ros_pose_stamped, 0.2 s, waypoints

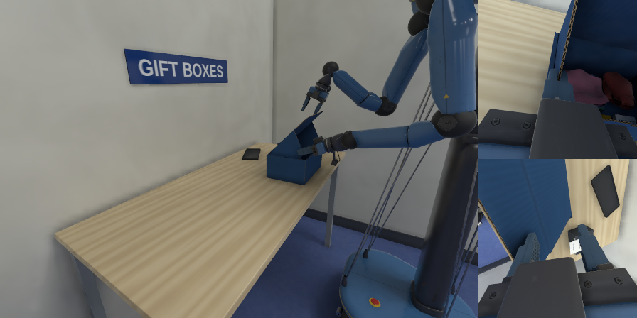R 514 -84 331, 42 -1 -91, 91 -1 42, 58. L 479 133 164, 94 0 -35, 0 -100 1, 2. Base. Camera 156 1139 471, 53 -79 -31, -83 -55 -4
right_pose: {position: {x: 0.5137, y: -0.0845, z: 0.3312}, orientation: {x: 0.696, y: 0.685, z: 0.148, w: 0.153}}
right_gripper: {position: 0.0583}
left_pose: {position: {x: 0.4793, y: 0.1325, z: 0.1639}, orientation: {x: 0.823, y: 0.005, z: 0.569, w: 0.005}}
left_gripper: {position: 0.0023}
base: {forward: 0.0000, left: 0.0000, turn_left: 0.000}

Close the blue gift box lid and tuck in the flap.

right_pose: {position: {x: 0.5126, y: -0.0684, z: 0.3290}, orientation: {x: 0.697, y: 0.686, z: 0.145, w: 0.148}}
left_pose: {position: {x: 0.4793, y: 0.1323, z: 0.1630}, orientation: {x: 0.824, y: 0.006, z: 0.566, w: 0.006}}
left_gripper: {position: 0.0044}
base: {forward: 0.0001, left: 0.0000, turn_left: -0.001}
